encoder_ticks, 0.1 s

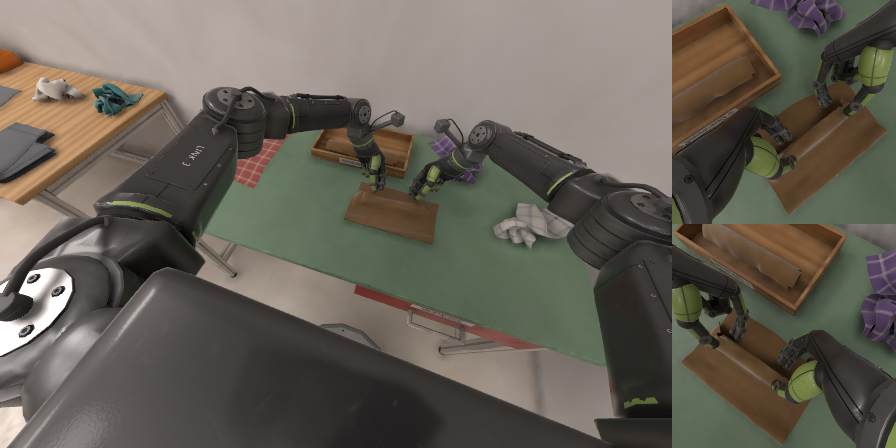R joints 81 15 -98 46 111 -65 24, 570 -54 907, -60 29 -74, 80 24 -55, 24, tips 15 27 124, 24 66 125, 6 66 126, -10 40 66, -21 39 60. L joints 85 18 -109 52 120 -60 25, 560 64 907, -60 -30 -74, -80 22 56, 24, tips 15 -27 125, 23 -66 126, 6 -66 125, -10 -40 66, -21 -39 60. Torso joints 473. Base. Head 20 58. Camera 91 24 1427, 49 18 -85, 34 -94 0
2964,2217,933,2569,3314,1303,2319,24,15,27,124,24,66,125,6,66,126,-10,40,66,-21,39,60,3017,2248,807,2640,3413,1368,2334,24,15,-27,125,23,-66,126,6,-66,125,-10,-40,66,-21,-39,60,473,0,0,2048,2276,2708

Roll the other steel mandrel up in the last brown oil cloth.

2944,2182,942,2493,3325,1275,2282,25,15,27,124,24,66,125,6,66,126,-10,40,67,-21,39,59,2991,2217,818,2568,3426,1332,2302,24,15,-27,125,23,-66,126,6,-66,125,-10,-40,66,-21,-39,60,473,0,0,2048,2276,2708
